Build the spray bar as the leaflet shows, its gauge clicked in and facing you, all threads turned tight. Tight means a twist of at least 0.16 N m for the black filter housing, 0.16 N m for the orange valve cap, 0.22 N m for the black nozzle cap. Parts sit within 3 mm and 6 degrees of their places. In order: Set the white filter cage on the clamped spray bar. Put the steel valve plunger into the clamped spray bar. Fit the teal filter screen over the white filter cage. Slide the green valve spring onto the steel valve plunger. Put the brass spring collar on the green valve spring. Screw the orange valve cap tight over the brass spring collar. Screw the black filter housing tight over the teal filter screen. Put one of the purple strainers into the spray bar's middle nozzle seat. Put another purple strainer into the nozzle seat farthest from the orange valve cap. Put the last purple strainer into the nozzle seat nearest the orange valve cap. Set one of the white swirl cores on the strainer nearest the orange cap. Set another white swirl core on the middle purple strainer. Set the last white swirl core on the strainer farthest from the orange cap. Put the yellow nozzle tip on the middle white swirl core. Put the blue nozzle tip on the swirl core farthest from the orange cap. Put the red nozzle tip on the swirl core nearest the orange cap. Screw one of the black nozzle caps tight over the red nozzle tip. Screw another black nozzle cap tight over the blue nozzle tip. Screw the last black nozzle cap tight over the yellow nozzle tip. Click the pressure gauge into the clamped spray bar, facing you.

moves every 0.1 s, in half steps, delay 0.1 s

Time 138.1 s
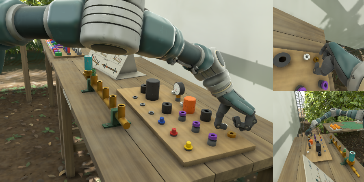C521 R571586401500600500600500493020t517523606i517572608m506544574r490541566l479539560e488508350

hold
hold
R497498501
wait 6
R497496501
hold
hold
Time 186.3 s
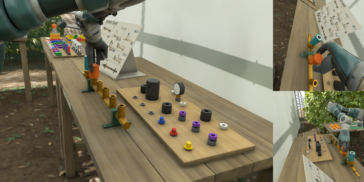C521 R457563485500600500505500600048t515515624i524578626m506579625r490540566l478539560e491490390

hold
hold
R497500501500502500500t500505501i500495500m500495500
R497500501500504500500
R497500501i500494500m500495500
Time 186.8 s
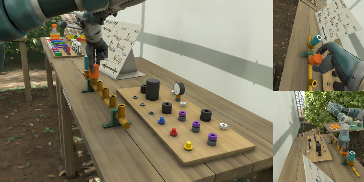C521 R457563485500600500506500600041t515519625i524574626m506575625r490540566l478539560e491490390

R497500501500502500500t500505500i500494500m500495500
R497500501500502500500t500505500i500494500m500495500
Rt500501500i500498500m500499500
R498500499500502500500t500509498i499495499m500497499r500500499l501500499
R496502499500510500500t501518495i499492497m500493497r500500497l501500497
